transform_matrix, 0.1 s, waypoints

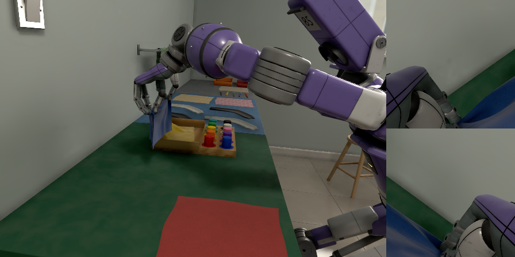R 699 -123 186, 2 0 -100, 100 4 2, 0, tips 15 36 122, 21 47 125, 4 44 124, -13 47 122. L 697 81 190, 2 1 -100, -100 2 -2, 0, tips 16 -32 123, 21 -46 124, 4 -45 124, -13 -47 121. Base. Camera 467 855 385, 12 -95 -29, -99 -14 6
right matrix: -0.041 0.999 0.018 0.699 0.999 0.041 0.005 -0.123 0.004 0.018 -1.000 0.186; gripper: 0.000; thumb: 0.015 0.036 0.122; index: 0.021 0.047 0.125; middle: 0.004 0.044 0.124; ring: -0.013 0.047 0.122
left matrix: -0.017 -1.000 0.016 0.697 -1.000 0.017 0.010 0.081 -0.010 -0.016 -1.000 0.190; gripper: 0.000; thumb: 0.016 -0.032 0.123; index: 0.021 -0.046 0.124; middle: 0.004 -0.045 0.124; ring: -0.013 -0.047 0.121
base: 0.000 0.000 0.000

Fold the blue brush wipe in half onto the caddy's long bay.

right matrix: -0.030 0.999 0.019 0.685 1.000 0.030 -0.003 -0.156 -0.004 0.019 -1.000 0.190; thumb: 0.020 0.072 0.103; index: 0.018 0.023 0.110; middle: 0.005 0.035 0.118
left matrix: -0.031 -0.999 0.017 0.684 -1.000 0.031 0.001 0.046 -0.002 -0.017 -1.000 0.196; thumb: 0.021 -0.072 0.103; index: 0.018 -0.024 0.111; middle: 0.005 -0.035 0.118; ring: -0.013 -0.048 0.121
base: 0.000 -0.001 0.000
